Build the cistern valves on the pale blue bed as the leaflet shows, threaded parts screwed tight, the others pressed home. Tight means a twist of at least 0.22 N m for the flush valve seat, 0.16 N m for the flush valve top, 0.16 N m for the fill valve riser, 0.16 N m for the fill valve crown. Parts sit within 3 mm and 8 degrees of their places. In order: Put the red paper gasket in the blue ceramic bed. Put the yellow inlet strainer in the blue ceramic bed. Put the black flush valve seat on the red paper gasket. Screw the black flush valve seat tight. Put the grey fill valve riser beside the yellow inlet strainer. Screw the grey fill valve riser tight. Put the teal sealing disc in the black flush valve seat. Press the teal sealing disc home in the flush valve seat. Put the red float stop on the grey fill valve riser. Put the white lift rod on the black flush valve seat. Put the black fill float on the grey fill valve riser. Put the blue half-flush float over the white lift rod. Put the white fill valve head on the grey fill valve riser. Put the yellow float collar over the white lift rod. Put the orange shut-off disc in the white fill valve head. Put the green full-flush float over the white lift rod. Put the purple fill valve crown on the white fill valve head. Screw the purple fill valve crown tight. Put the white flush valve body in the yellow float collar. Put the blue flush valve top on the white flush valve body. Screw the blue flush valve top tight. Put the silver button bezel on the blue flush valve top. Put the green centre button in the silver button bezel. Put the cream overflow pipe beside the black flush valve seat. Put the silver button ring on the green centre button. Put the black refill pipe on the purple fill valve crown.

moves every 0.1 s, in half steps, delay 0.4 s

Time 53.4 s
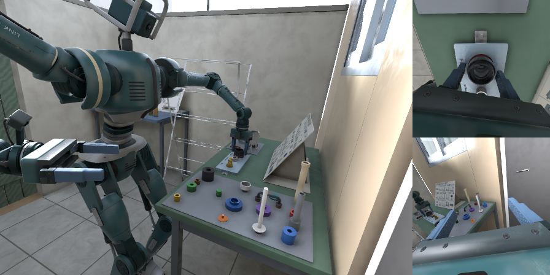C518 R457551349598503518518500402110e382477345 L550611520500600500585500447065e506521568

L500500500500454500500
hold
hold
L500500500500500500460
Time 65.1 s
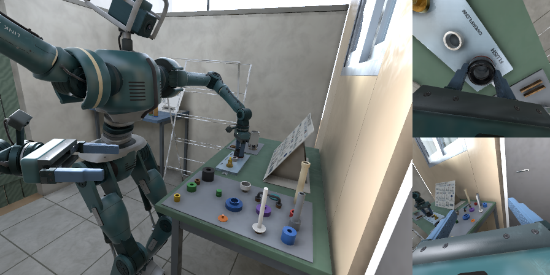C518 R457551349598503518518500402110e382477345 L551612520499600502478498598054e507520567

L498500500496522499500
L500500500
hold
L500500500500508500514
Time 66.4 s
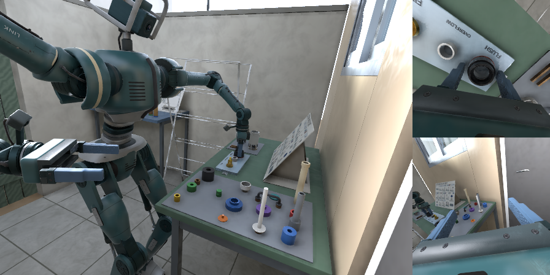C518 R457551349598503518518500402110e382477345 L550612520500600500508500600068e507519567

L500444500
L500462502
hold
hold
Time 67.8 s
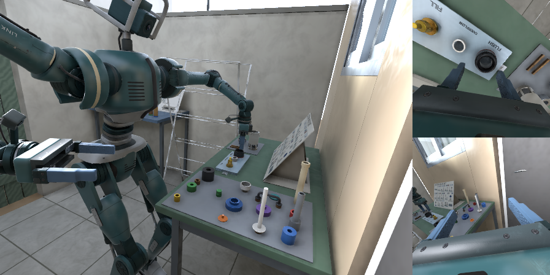C518 R454551348599503515515500401110e380477346 L552601516500600500512500599068e505517569

B499500424
B499500421
B500500420
B501500422
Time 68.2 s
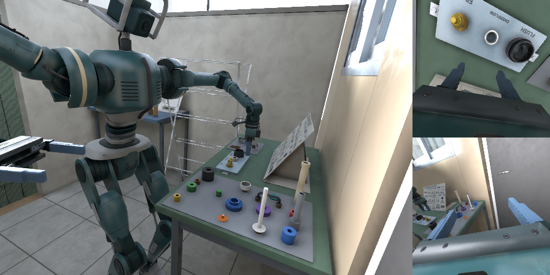C518 R434551343600503499499500400110e363477353 L559601493500600500528500596068e520517555

B500500426
B500500432
B500500440
B500500449
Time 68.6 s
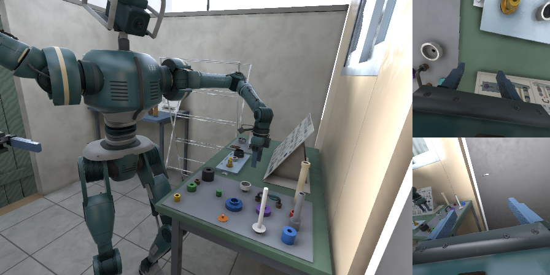C518 R406551343597503476476500403110e339477368 L562600461500600500549500587068e538517530

B500500460
B500500473
B500500486
hold
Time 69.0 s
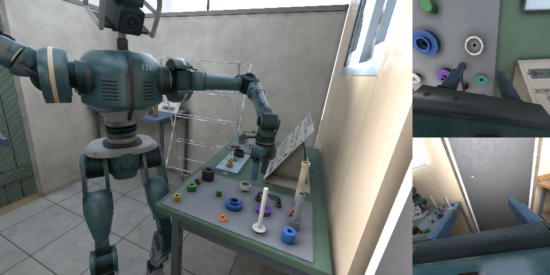C518 R384551348591503458458500409110e322477386 L559600433500600500564500576068e549517505

hold
hold
hold
L503498496500498500500
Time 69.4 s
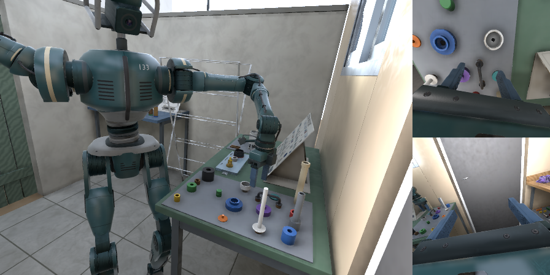C518 R376551350588503452452500412110e315477395 L556601424500600500570499572068e552517493

L512484484500488500500
L521468468500476500471
L528458455500466500500
L531454451500464500500
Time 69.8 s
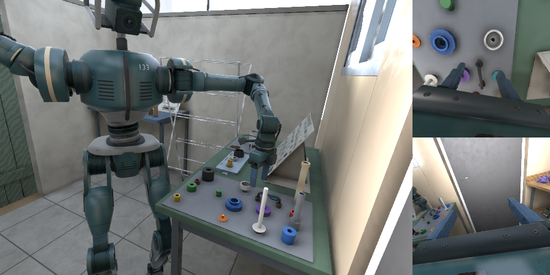C518 R376551350588503452452500412110e315477395 L556601424500600500569500572068e552517493

L531452449500462500500
L531454451500462502500
L531456451500462502500
L533460452502462500500
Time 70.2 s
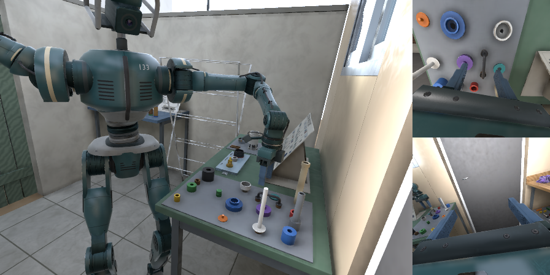C518 R376551350588503452452500412110e315477395 L561594417501600500555500584052e552516489

L533470450500464500500e498480442
L533480450500464500500e496484442
L533488450500462500500
L531496451500462500500
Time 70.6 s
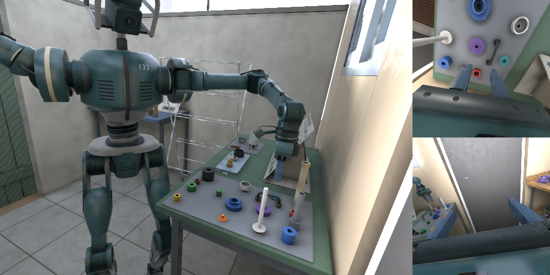C518 R376551350588503452452500412110e315477395 L568584407500600500530500595039e553513480

L530500453500464500500
L528498457500468500500
L516498473500480500500
hold
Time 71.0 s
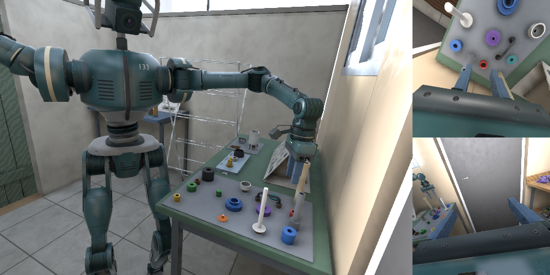C518 R376551350588503452452500412110e315477395 L575580396500600500503500600039e552511468

L502500500
hold
L502502500
L502520498
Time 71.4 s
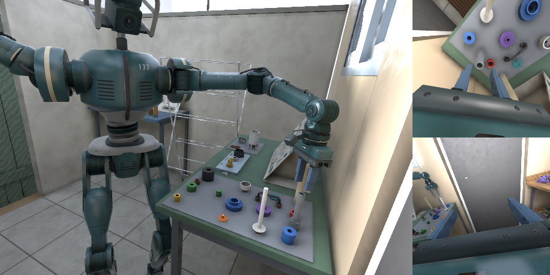C518 R376551350588503452452500412110e315477395 L579580389499600500484500599039e550512457

L504540499
L502558498
L500566500
L500556500e498520489
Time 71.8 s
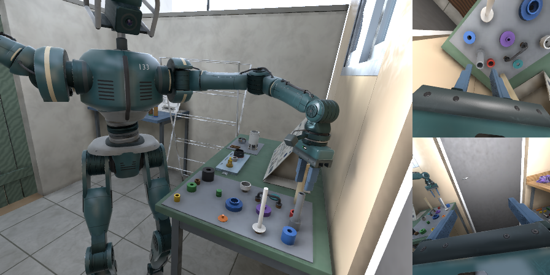C518 R376551350588503452452500412110e315477395 L579580389500600500484500599039e550512457

L500538500500500500461e498510491
L500520500
L500512500
hold
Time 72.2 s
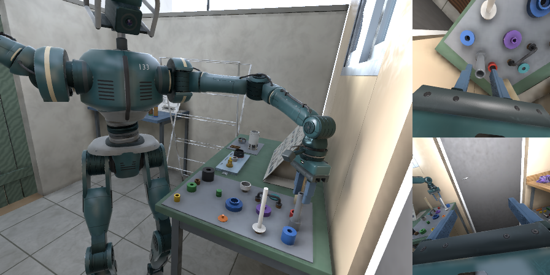C518 R376551350588503452452500412110e315477395 L580592389500600500485500599039e550517455

hold
L500476502
L500446502
L500416502
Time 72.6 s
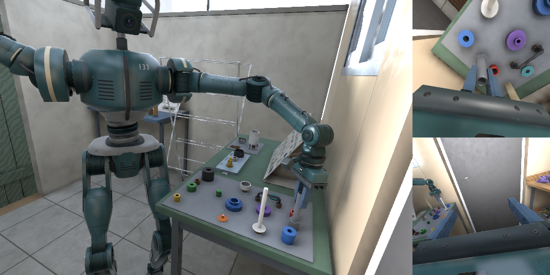C518 R376551350588503452452500412110e315477395 L580596389500600500485500599019e549518454

L500400502
L500392500e499454512
L500392500e496454507
L500392500e493454503
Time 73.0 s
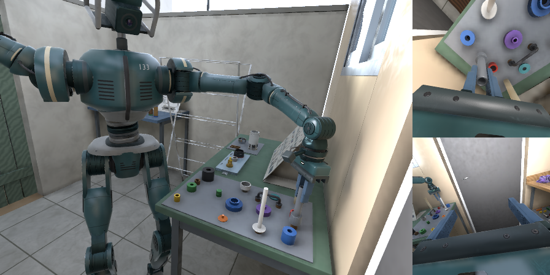C518 R376551350588503452452500412110e315477395 L580589389500600500485500599019e550516455

L500392500
L500392500
L500392500
L500392500
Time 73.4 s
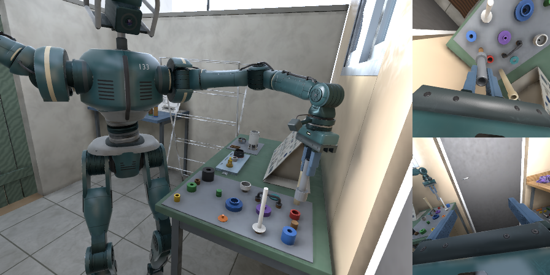C518 R376551350588503452452500412110e315477395 L580567389500600500484500599019e550508458

L502394500500502498500e480454479
L500400498e477454475
L500414500e477462475
L500450500
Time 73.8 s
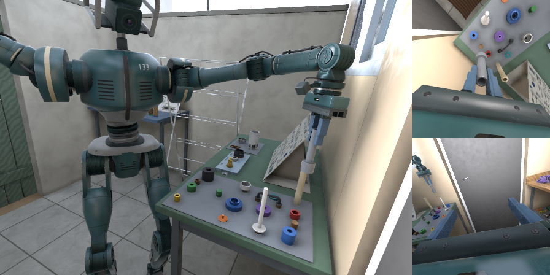C518 R376551350588503452452500412110e315477395 L580544389499600500484500599019e548499457

L500482500
hold
hold
B500500501
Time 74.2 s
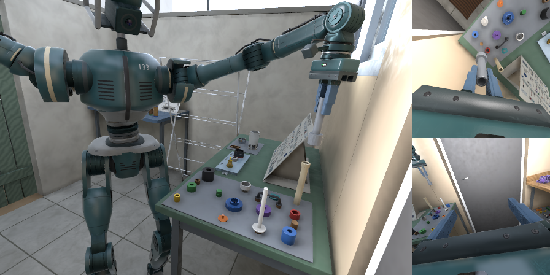C518 R376551350588503452452500412110e315477395 L580525389500600500485500599019e544491452

B500500508
B500500521
B500500536
B500500550
B500500561
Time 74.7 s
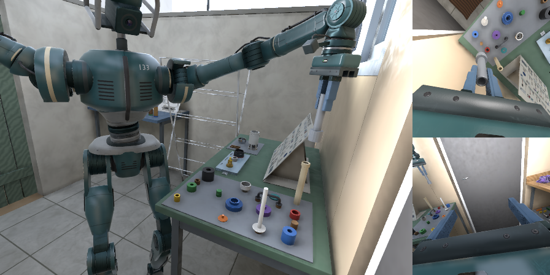C518 R376551350588503452452500412110e316477395 L580524389500600500485500599019e543490451

B500500570
B500500575
B500500576
B500500573
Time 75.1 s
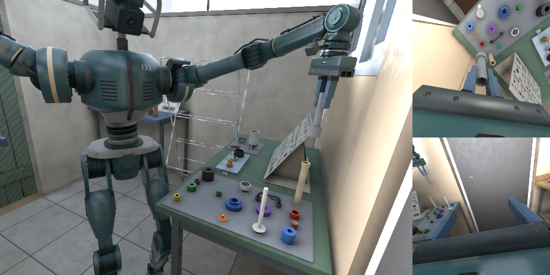C518 R387551347592503461460500408110e322477385 L586524404500600500476500597019e543490463

B500500568
B500500560
B500500549
B500500535
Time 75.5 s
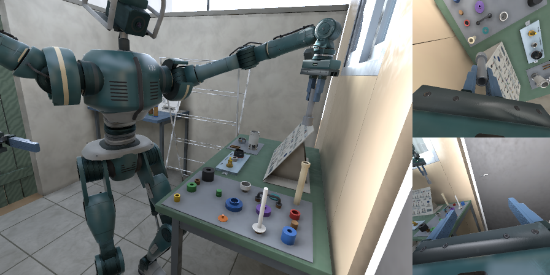C518 R412551343598503481481500402110e341477367 L595524441500600500456500590019e541490489

B500500520
hold
hold
hold
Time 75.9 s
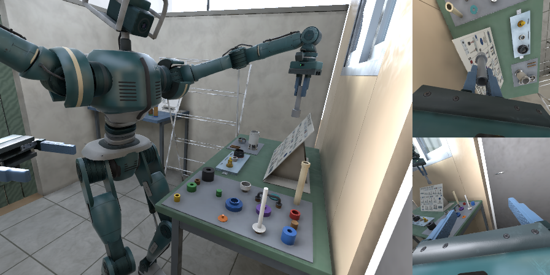C518 R434551343600503498498500400110e359477355 L596524473500600500440500580019e534490510

hold
hold
L481516504500488500500
L458534505500476500500
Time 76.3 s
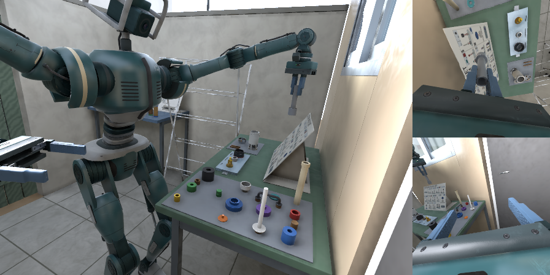C518 R438551344600503502502500400110e363477353 L595524479500600500438500578019e533490514

L441548510500468500500
L432556512500464502500
L430560512500460502500
L428562511500458502500
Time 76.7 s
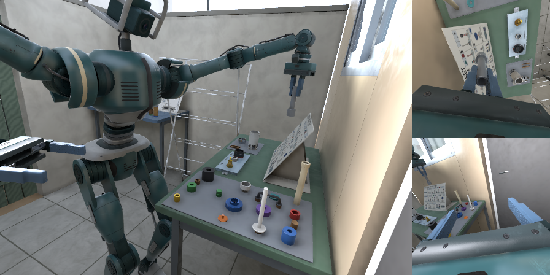C518 R438551344600503502502500400110e363477353 L593526479500600501434500575019e532490517

L428560511500458502500e477524561
L428562511500460502500
L428560511500460502500
L430562512500460502500
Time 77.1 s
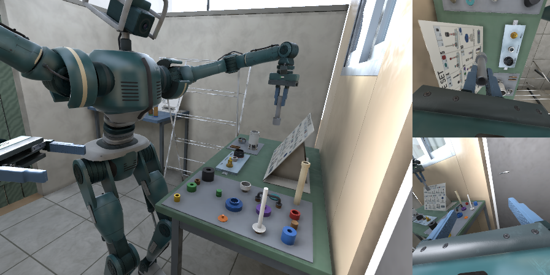C518 R438551344600503502502500400110e363477353 L579538481501600501416500555019e529496533

L430562512500460502500
L430560512500460502500
L430560512500458502500
L430562512500458502500
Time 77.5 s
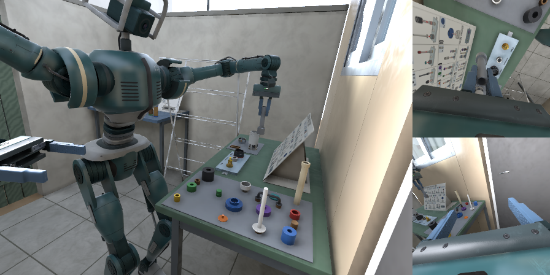C518 R438551344600503502502500400110e363477353 L564551483501600500404501528019e525501545

L430562512500460502500
L430558512500462502500
L437554509500464502500
L449548508500470502500
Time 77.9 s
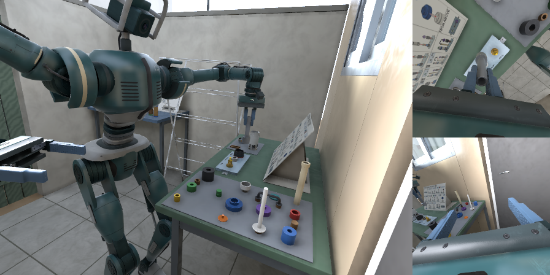C518 R438551344600503502502500400110e363477353 L550564486501600500400501499019e520508553

L471532504500482502500
L489516502
hold
hold
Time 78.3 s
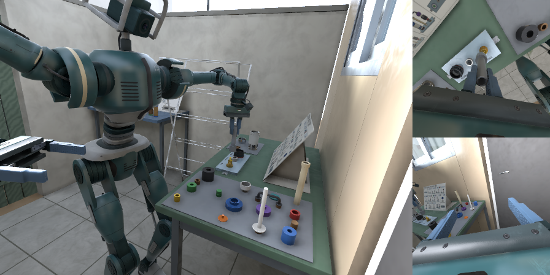C518 R438551344600503502502500400110e363477353 L536576488500600500404500473019e516514559

L500500500
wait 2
L503502496
L506504491
L506506491
L503508495
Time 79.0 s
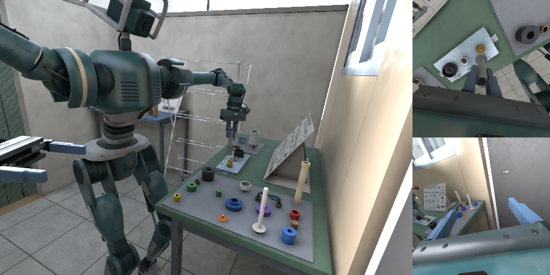C518 R438551344600503502502500400110e363477353 L534579488500600500405499468019e515515560

L502512498
L500514498
L500516498
L500516500
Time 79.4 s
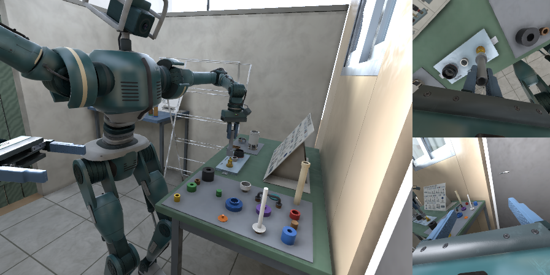C518 R438551344600503502502500400110e363477353 L535580487499600500405499468019e516515559

L502514500
L500512500
L500512500
L500510500
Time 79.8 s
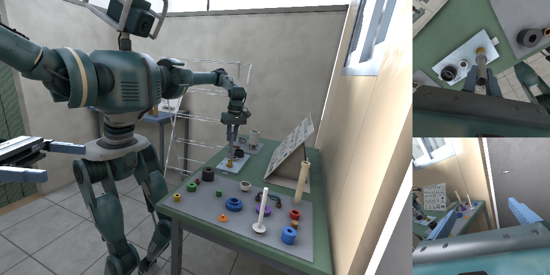C518 R438551344600503502502500400110e363477353 L535584486500600500405499468019e517515558

hold
hold
hold
L502494500
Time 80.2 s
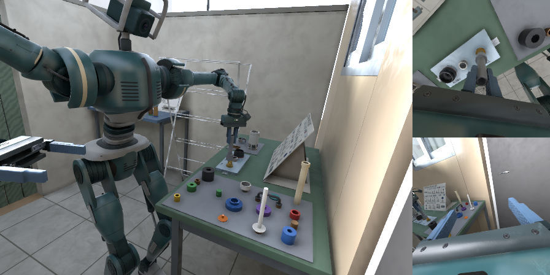C518 R438551344600503502502500400110e363477353 L535586487500600500405500468019e517515558

L502482500
L500470500
L498470502
L494478507
L492486511
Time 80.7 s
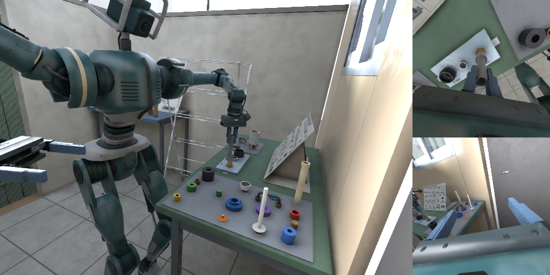C518 R438551344600503502502500400110e363477353 L535586487500600500405500468019e517515558

L494494509
L497498504
hold
hold
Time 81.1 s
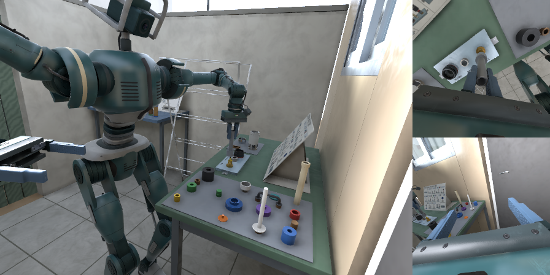C518 R438551344600503502502500400110e363477353 L534580487500600500405500468019e516515559

L506504493
L509506486
L511508486
L508510489
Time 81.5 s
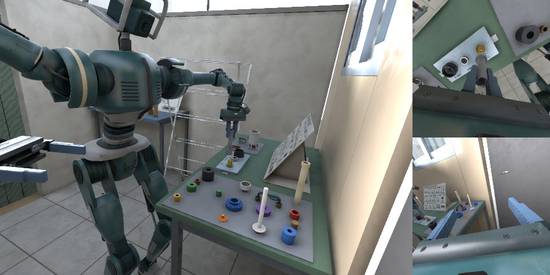C518 R438551344600503502502500400110e363477353 L534579488500600500405499468019e515516560

L503514495
L500518498
L500520500
L502518500
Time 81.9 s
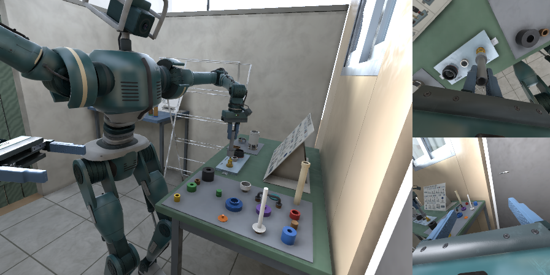C518 R438551344600503502502500400110e363477353 L535581486499600500405499468019e517515558

L500516500
L500514500
L500510500
L500508500
